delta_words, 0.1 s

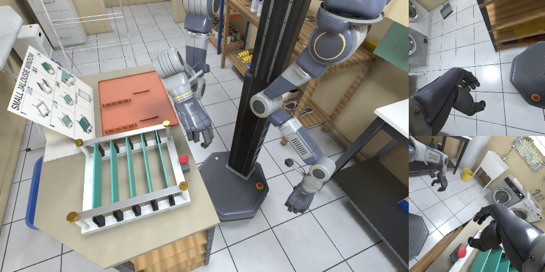R -8 499 416, 0 100 0, 61 0 -79, 40, tips 15 19 124, 23 75 125, 7 75 125, -10 40 66, -22 40 59. L 392 841 364, 26 91 33, 56 -42 71, 38, tips 15 -20 124, 21 -73 125, 4 -74 125, -12 -74 122, -28 -76 110. Base. Camera 1547, 1 77 64, 100 -1 0

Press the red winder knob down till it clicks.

done
